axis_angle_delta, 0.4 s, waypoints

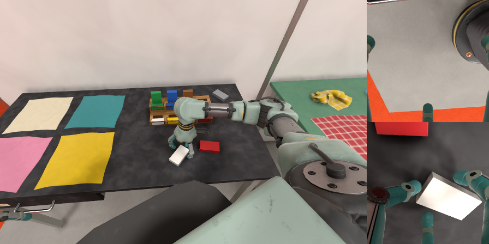R 436 -229 824, -2 5 -100, -46 89 5, 59, tips 0 -19 147, 41 23 147, -41 23 147. L 378 379 951, 0 0 -100, 0 -100 0, 142, tips 0 82 147, 71 -41 147, -71 -41 147. Base. Head -28 49. Camera 94 -36 1450, 58 -32 -75, -48 -88 0

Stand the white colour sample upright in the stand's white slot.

right position: 0.0 0.0 -0.8; rotation: -0.47 -0.88 -0.04 0.1; gripper: 6.0; thumb: 0.0 0.0 -0.1; index: 0.1 0.0 0.1; middle: -0.1 0.0 0.1
left position: 0.0 0.0 0.0; rotation: 0.87 0.50 0.03 0.3
base: 0.0 0.0 0.0
